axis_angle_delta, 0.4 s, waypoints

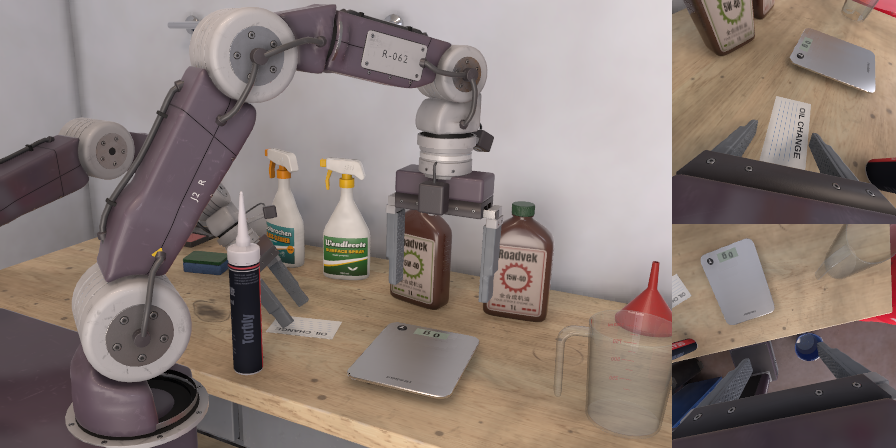R 379 -402 231, 0 0 -100, 0 -100 0, 110. L 591 -37 32, 17 -60 -78, -96 -27 0, 88. Camera -381 -681 546, 83 47 -29, 49 -87 0

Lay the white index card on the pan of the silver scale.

right position: 0.0 0.0 0.0; rotation: -0.55 -0.83 0.05 0.1
left position: -0.3 -2.7 0.0; rotation: -0.90 -0.28 -0.34 1.4
